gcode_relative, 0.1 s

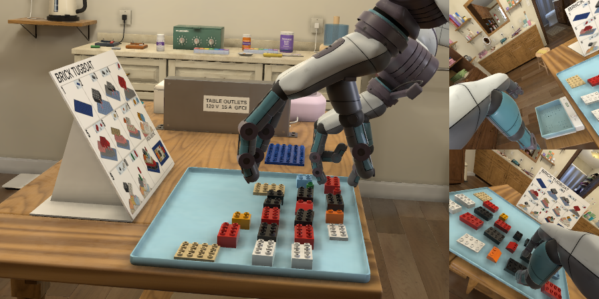R 596 33 71, 2 0 -100, 99 17 2, 22, tips 22 29 153, 22 87 155, 9 54 93. L 582 543 215, 0 0 -100, -94 -33 1, 119, tips 22 14 152, 30 -130 154, 6 -130 154. Base. Camera 458 1436 438, 24 -94 -23, -97 -26 4

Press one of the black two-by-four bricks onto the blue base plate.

T1 G91 G1 X0.8 Y-1.1 Z-5.1 A0.0 B0.0 C0.0 S22.2
